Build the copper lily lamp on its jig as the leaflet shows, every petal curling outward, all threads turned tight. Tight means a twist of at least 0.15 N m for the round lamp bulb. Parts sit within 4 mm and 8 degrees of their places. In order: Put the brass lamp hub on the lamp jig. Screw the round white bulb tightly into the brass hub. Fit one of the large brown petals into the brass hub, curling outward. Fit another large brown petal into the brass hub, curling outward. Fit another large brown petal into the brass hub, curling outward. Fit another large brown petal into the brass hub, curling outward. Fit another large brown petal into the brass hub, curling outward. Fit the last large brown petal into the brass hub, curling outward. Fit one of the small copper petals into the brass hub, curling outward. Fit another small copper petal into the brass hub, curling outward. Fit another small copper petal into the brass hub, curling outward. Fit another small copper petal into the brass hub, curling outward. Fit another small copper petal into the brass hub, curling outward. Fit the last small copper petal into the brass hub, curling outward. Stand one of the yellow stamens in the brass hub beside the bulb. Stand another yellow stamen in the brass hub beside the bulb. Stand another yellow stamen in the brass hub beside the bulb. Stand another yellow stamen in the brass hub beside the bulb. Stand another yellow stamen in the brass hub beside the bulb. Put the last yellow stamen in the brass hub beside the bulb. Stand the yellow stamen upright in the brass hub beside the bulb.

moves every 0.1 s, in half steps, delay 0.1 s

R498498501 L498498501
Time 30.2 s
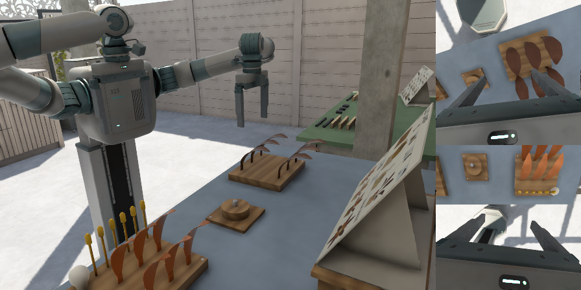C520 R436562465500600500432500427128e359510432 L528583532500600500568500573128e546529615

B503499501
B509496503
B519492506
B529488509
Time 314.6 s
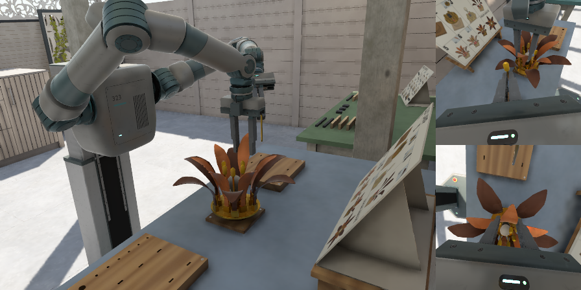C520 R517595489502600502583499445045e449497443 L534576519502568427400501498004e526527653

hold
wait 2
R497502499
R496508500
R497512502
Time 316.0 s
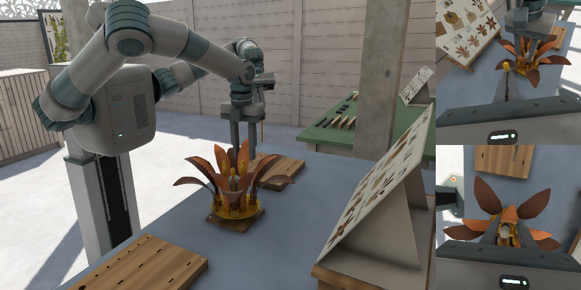C520 R517600489502600502583499445045e451499442 L534576519502568427400501498004e526527653

R496512500
R497498499
hold
hold
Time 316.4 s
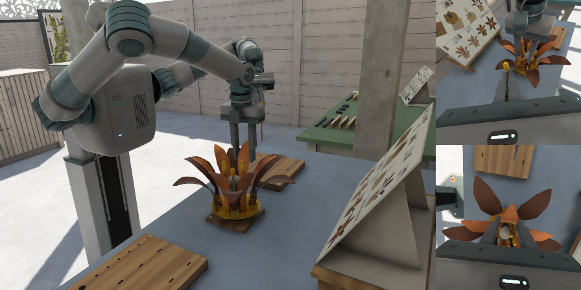C520 R517601489502600502583499445045e451499442 L534576519502568427400501498004e526527653

hold
hold
hold
R496496500
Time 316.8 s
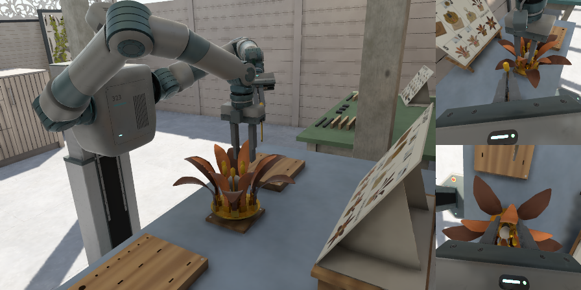C520 R517601489502600502583500445045e451499442 L534576519502568427400501498004e526527653

R497494499
R497490499
R498490501
R498492504
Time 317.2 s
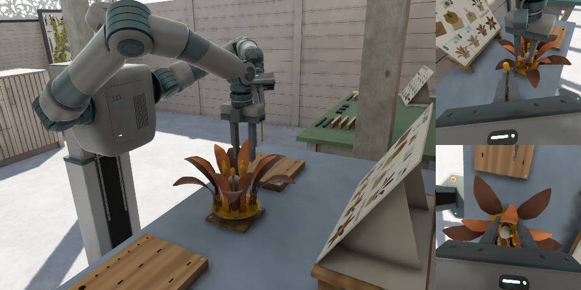C520 R517600489502600502583499445045e451499442 L534576519502568427400501498004e526527653

R498496504
hold
R498502501
hold
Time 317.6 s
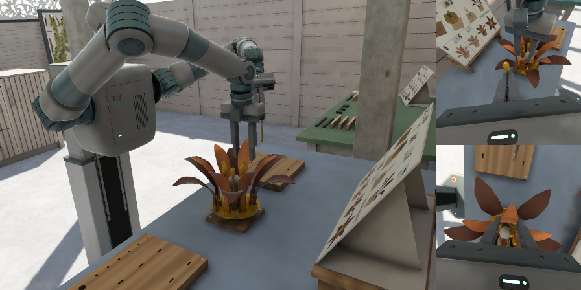C520 R517600489502600502583499445045e451499443 L534576519502568427400501498004e526527653

R497506499
R497508499
R497512499
R497512499
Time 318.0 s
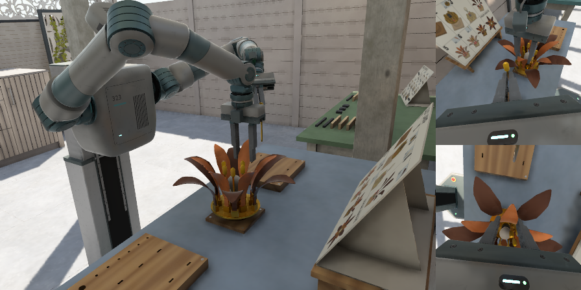C520 R517601489502600502583499445045e451499443 L534576519502568427400501498004e526527653

R497514499
R497514499
R497514499
R496512498
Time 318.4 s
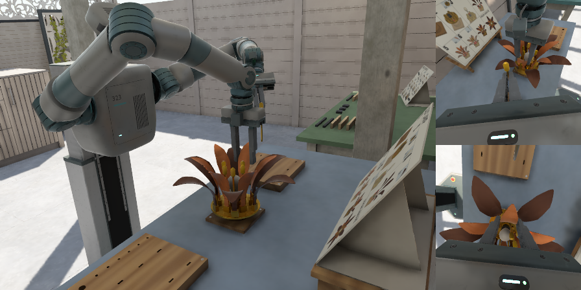C520 R517604489502600502583499445045e452501443 L534576519502568427400501498004e526527653

R496510498
R497508499
R497506499
hold
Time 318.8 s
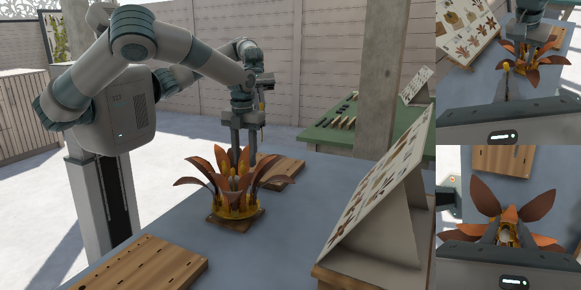C520 R517606489502600502583500445045e453502443 L534576519502568427400501498004e526527653

hold
R497500499501500497510
R497500499501500497509
hold
R497498499500500500500
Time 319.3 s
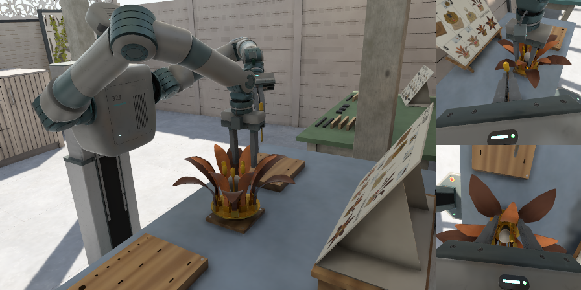C520 R517606489503600502583499445055e453502442 L534576519502568427400501498004e526527653

hold
hold
R496474500
R496446500
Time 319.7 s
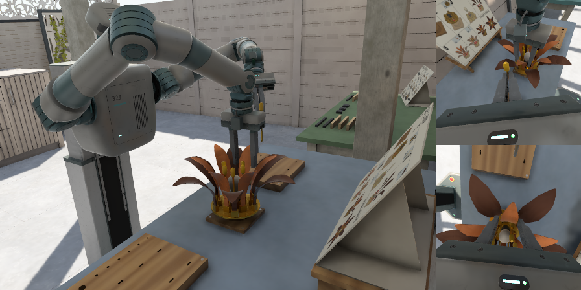C520 R517606489502600502583499445054e453502442 L534576519502568427400501498004e526527653

R497410499
R496384500
R497366502500492500500
R499358503500482500500
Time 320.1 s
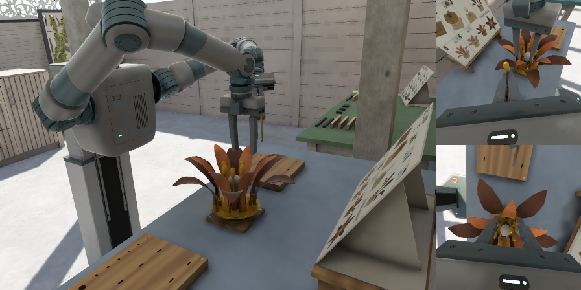C520 R517592489503600502583499445054e449496443 L534576519502568427400501498004e526527653

R503358512498468501500
R510362524498456501500
R523376547497448502500
R537396569497444502500
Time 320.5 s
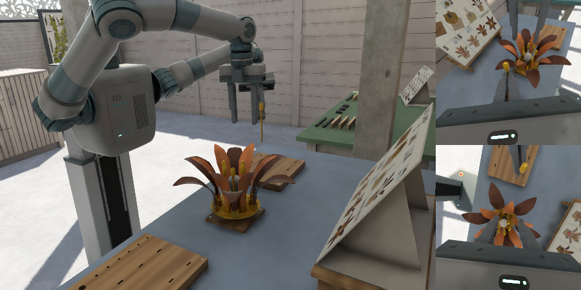C520 R518569492502600502592499461054e445489445 L534576519502568427400501498004e526527653

R550428591497444502500
R555458602497446502500
R556484600498456501500
R548498588498470501500
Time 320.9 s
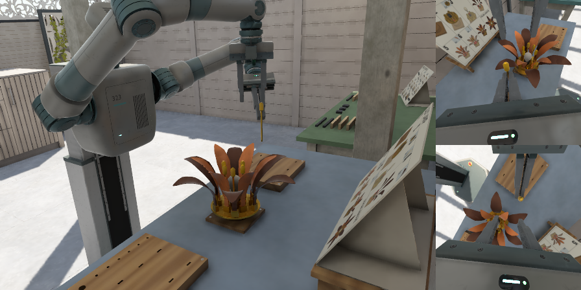C520 R527557506500600500600500491054e452490458 L534576519502568427400501498004e526527653

R536504567499482498500
R525504548
R512502528
hold
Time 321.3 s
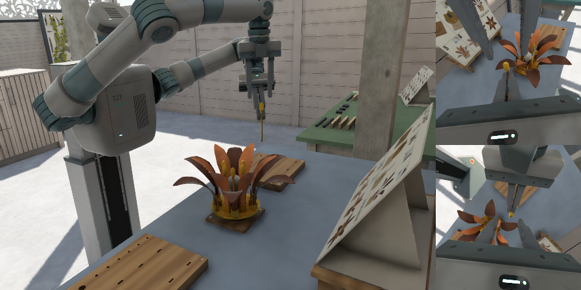C520 R533558517500600500600500501054e460494471 L534576519502568427400501498004e526527653

hold
R498498501
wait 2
R496510500503500501474
R496524500
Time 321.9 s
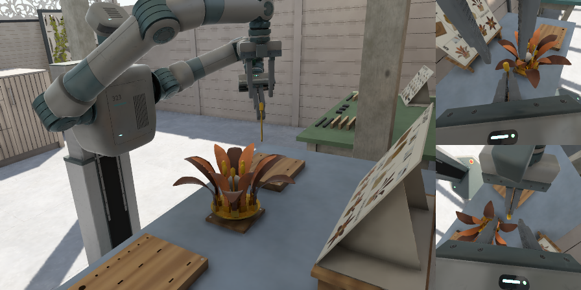C520 R534558518500600500600500501054e461494473 L534576519502568427400501498004e526527653

R497536499504500500500
R497538499504500500500
R498536501
R497532502503500501500
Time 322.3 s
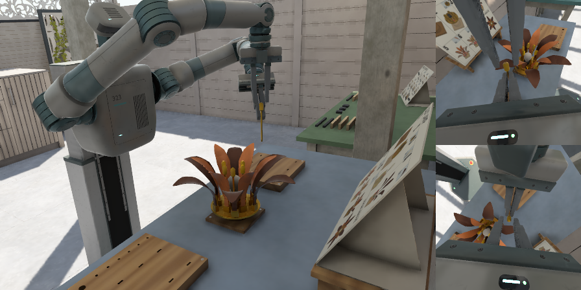C520 R534563518500600502600500501028e461496470 L534576519502568427400501498004e526527653

R497528502503500501500
R497522499
hold
hold
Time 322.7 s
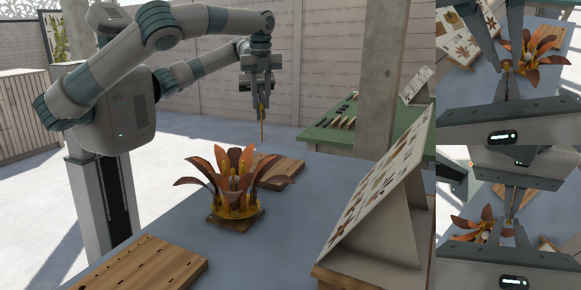C520 R534568518500600503600500502028e463498469 L534576519502568427400501498004e526527653

hold
R496498500
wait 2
R497498499500500500472
hold
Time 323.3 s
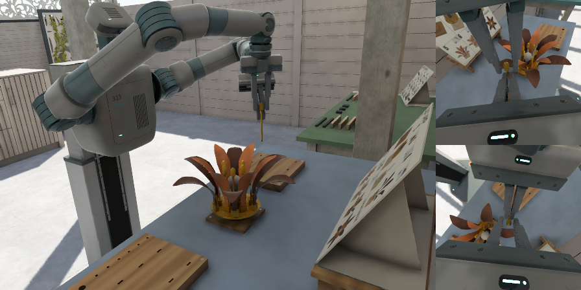C520 R534569518500600503600500501028e463499468 L534576519502568427400501498004e526527653

hold
hold
hold
hold
L497498499500500500521
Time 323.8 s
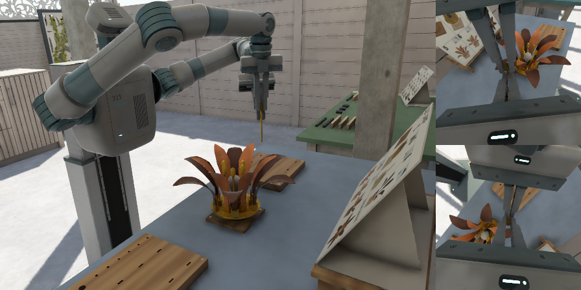C520 R534569518500600503600500501012e463499468 L534576519502568427400500498004e526527653

hold
R496498500
hold
hold
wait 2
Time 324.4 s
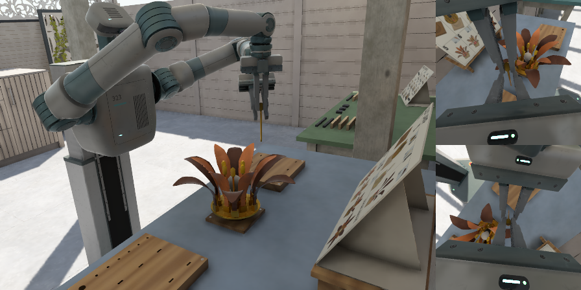C520 R534569518500600503600500501012e463499468 L534576519501568427400500498025e526527653

hold
hold
L495498499
hold
hold
L496496498
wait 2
L496492505
R495494496 L496486512
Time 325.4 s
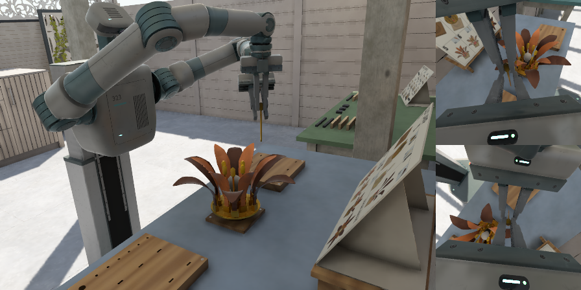C520 R534569518500600503600500501012e463499468 L534576519501568427400500498025e526527653

R487478487 L496476524
R476458472 L496466535
R460434454502498499500 L496456547
R450424437500492500500 L494446552
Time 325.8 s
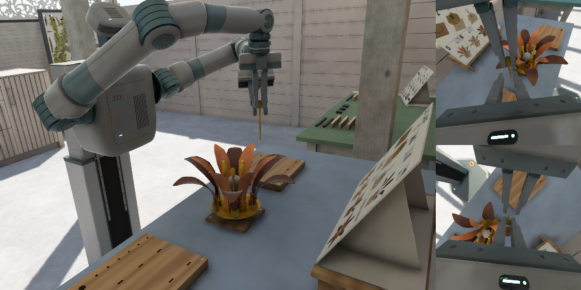C520 R532565516500600503600500502012e461497467 L534572523501568427400500498025e524529656

R442434427500466500500 L494444555
R440454424498436501500 L494446552
R445476428497410499500 L496458544
R448490433497398499500 L496468533
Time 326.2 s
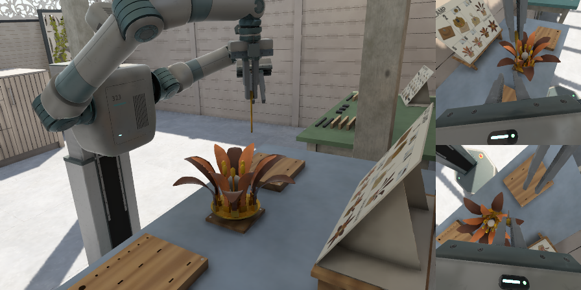C520 R523555504500600503597500523012e453492456 L534564532502568427400500498025e519532663

R453496437497392499500 L497482518
R454498439497390499500
R455502441496390498500 L497494502
R454510444498392497500
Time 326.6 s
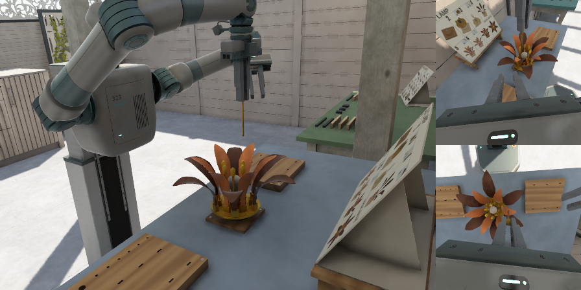C520 R516555494499600501567500575012e449495444 L534561535501568427400500498025e517534666

R454532444498398497500
R459556448499408498500e478552429
R468586459499436498500 L497498499
R479608473500466500500
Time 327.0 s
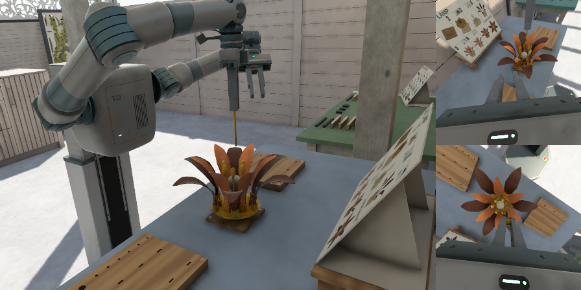C520 R510561485501600500516500599012e445502432 L533561536501568427400500498025e517534666

R487622487
R492628495
R495618499
R496604500
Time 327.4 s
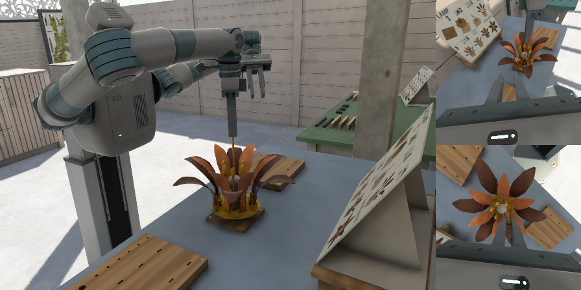C520 R508581483500600500507500600012e445512425 L534561536501568427400500498025e517534666

R496582500
R496560500
R497534499
hold
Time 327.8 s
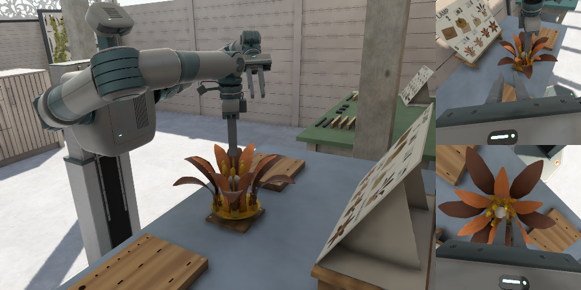C520 R508594483500600500507500600012e447520423 L534561536501568427400500498025e517534666

hold
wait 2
R497502499
R497506499
R497508499
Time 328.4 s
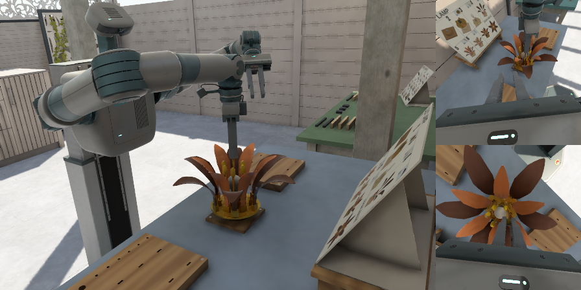C520 R508595483501600500507500600012e447522422 L534561536501568427400500498025e517534666

R497510499
R497508499
R497508499
R496508500
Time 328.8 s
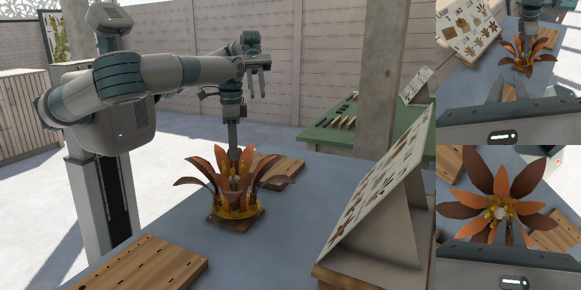C520 R508597482501600500507500600012e448523422 L534561536501568427400500498025e517534666

R496508500
R497510499
R497510499
R497512499
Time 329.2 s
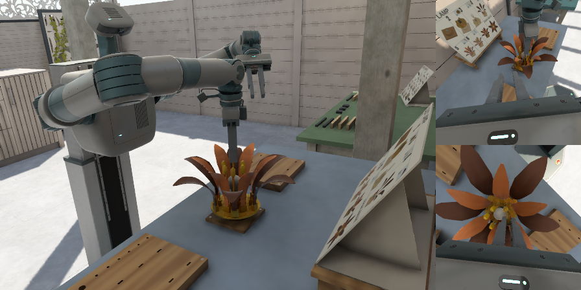C520 R508599483501600500507500600012e448524422 L534561536501568427400500498025e517534666

R497514499
R497514499
R497512499
R497512499
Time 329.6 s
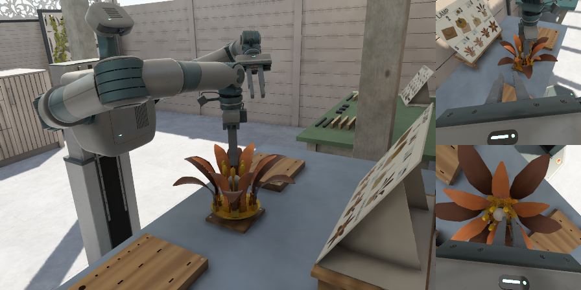C520 R508601483501600500507500600012e448525422 L534561536501568427400500498025e517534666

R497510499
R497508499
hold
hold
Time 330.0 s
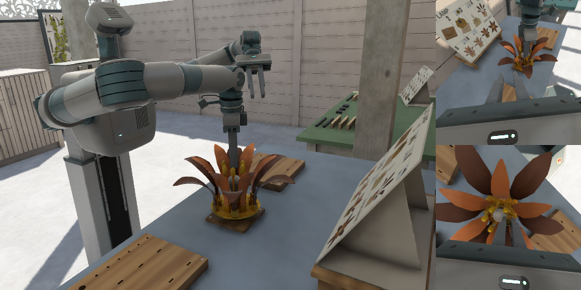C520 R508603483501600500507500600012e449526422 L534561536501568427400500498025e517534666

hold
R496500500500500500514
hold
hold
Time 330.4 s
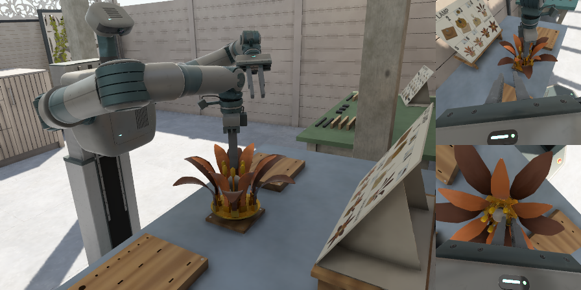C520 R508604483501600500507500600026e449526422 L534561536501568427400500498025e517534666

R497498499
hold
hold
R497472499
R496444498e492466507
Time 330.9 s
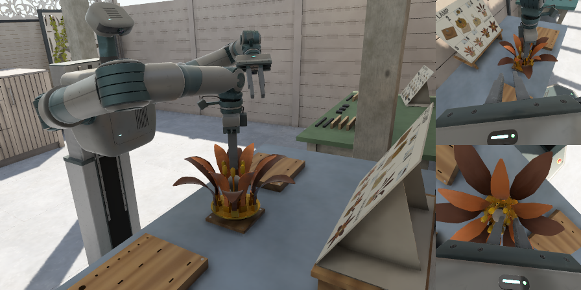C520 R508604483501600500507500600026e449527422 L534561536501568427400500498025e517534666

R492406491
R482384478
R461384451
R440402420
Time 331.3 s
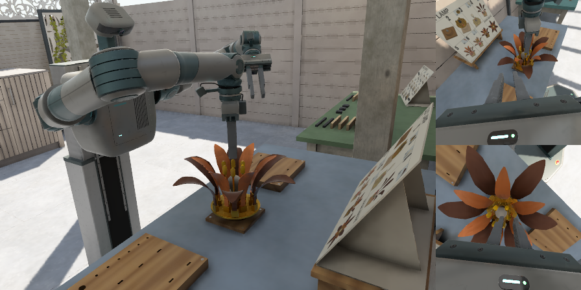C520 R507592481501600500507500600026e446519422 L534561536501568427400500498025e517534666

R420436392
R411468376
R407492369e382514417
R404506369e378522422
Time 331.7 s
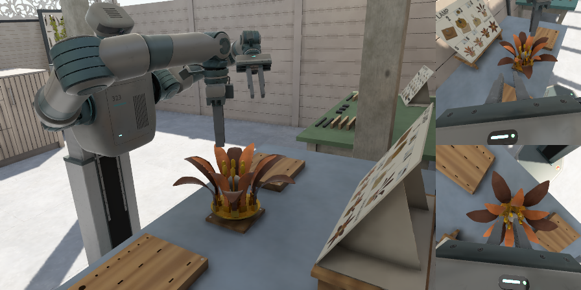C520 R497579466501600500507500600026e430515411 L534561535501568427400500498025e517534666

R404512369e375528428
R404516369e375536436
R406516368e373538444
R404516369
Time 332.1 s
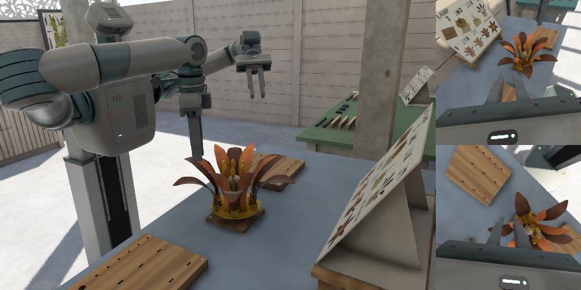C520 R482581445501600500507500600026e409519399 L534561536501568427400500498025e517534666

R406516372
R410514379
R421512393
R435510411
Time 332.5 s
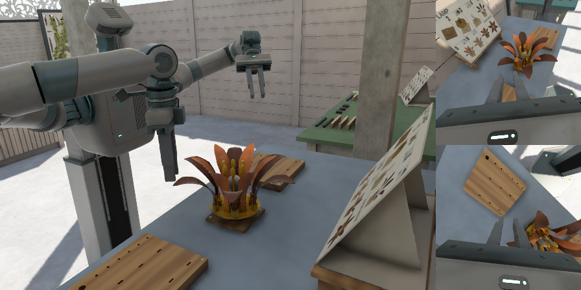C520 R467584424501600501507499600026e388526391 L533561535501568427400500498025e517534666

R451508431e445514494
R466506451e463508497
R479502473
hold
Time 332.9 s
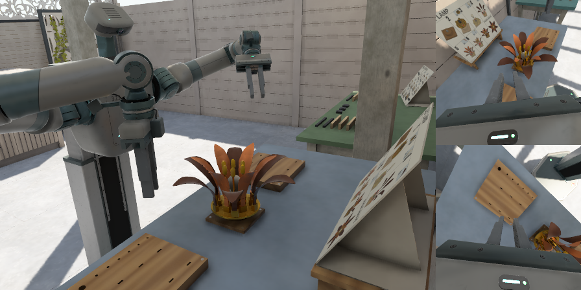C520 R458585411501600501507499600026e376530389 L533561535501568427400500498025e517534666

hold
hold
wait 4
R499498503
hold
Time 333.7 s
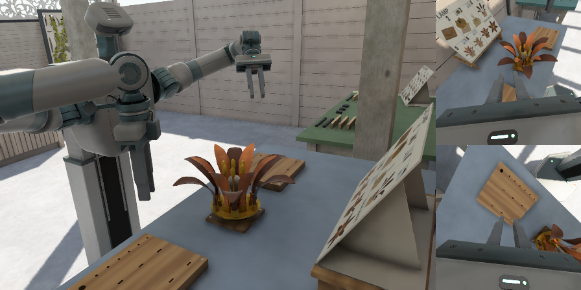C520 R457586409501600500507500600026e375530389 L533561535501568427400500498025e517534666

hold
hold
hold
hold
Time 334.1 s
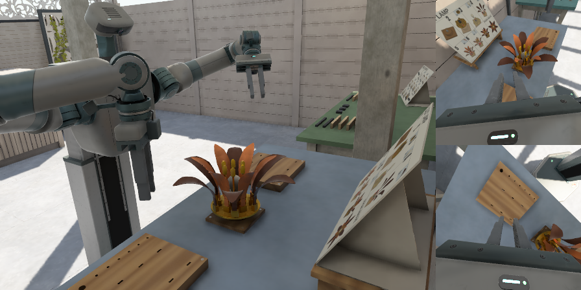C520 R457586409501600500507500600026e375530389 L533561535501568427400500498025e517534666

hold
hold
hold
hold
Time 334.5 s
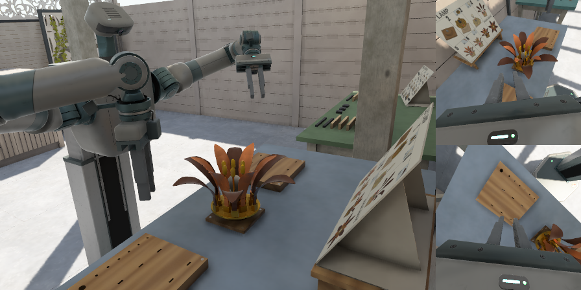C520 R457586409501600500507500600026e375530389 L533561535501568427400500498025e517534666

done
